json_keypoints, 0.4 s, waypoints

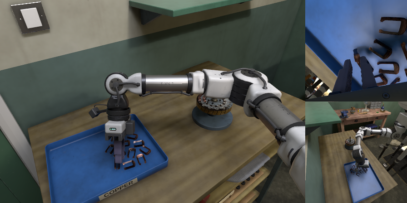R 609 301 42, -40 15 -90, 84 -32 -43, 17. Base. Camera 202 284 522, 79 -18 -58, -26 -97 -5
{"arm": {"points": [657.8, 282.5, 150.6, 594.1, 306.8, 50.2, 624.8, 295.0, 34.4]}, "base": [0.0, 0.0, 0.000]}

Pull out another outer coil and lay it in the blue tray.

{"arm": {"points": [675.7, 255.4, 181.0, 613.9, 278.4, 79.1, 645.1, 267.0, 64.1]}, "base": [-0.1, 0.0, 0.000]}
